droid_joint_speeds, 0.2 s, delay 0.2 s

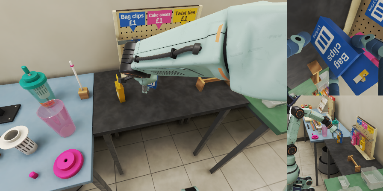R joints -22 -1 109 -59 44 88, 534 54 149, 61 -33 -72, 63 -34 69, 69, tips 0 -49 147, 32 17 147, -37 18 148. Torso joints 72. Base. Camera 85 191 517, 67 -16 -72, -24 -97 0

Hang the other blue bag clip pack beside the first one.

[0.21, 0.03, -0.15, 0.54, -0.50, -1.10, 0.62, 0.000, 0.000, 0.000, 0.000, 0.000, 0.000, 0.000, 0.000, 0.000, 0.000, 0.000, 0.000, 0.00]
